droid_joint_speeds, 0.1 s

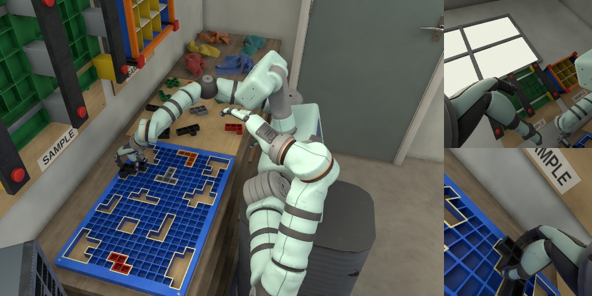R joints 117 23 -88 72 91 -83 104, 639 79 65, 0 1 -100, 100 1 0, 45, tips 13 9 105, 17 67 105, 3 67 105. L joints 157 133 -36 130 156 -93 80, 197 265 474, 65 -49 -58, -63 7 -77, 81, tips 13 10 103, 18 -89 104, 3 -90 105. Torso joints 121. Base. Camera 70 884 954, 20 -73 -65, -96 -27 2

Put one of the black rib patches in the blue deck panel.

[-0.04, -0.01, -0.01, -0.03, -0.06, 0.05, 0.09, 0.62, 0.000, 0.000, 0.000, 0.000, 0.000, 0.000, 0.000, 0.000, 0.000, 0.00, 0.00, 0.00, 0.00, 0.00, 0.00, 0.00, 0.00, 0.000, 0.000, 0.000, 0.000, 0.000, 0.000, 0.000, 0.000, 0.000, 0.000, 0.000, 0.000, 0.00]
